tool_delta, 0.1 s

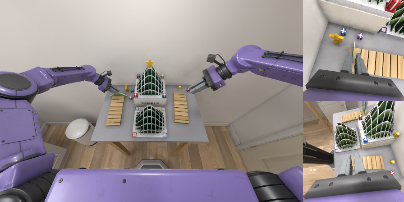R 203 371 334, -64 77 0, 0 0 100, 13. L -251 559 480, 56 83 2, 4 0 -100, 13. Base. Head 0 54. Camera 1502, 0 81 58, 100 0 0

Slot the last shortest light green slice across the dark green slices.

R500500500 L501500499500500500487 B500500500 E501499
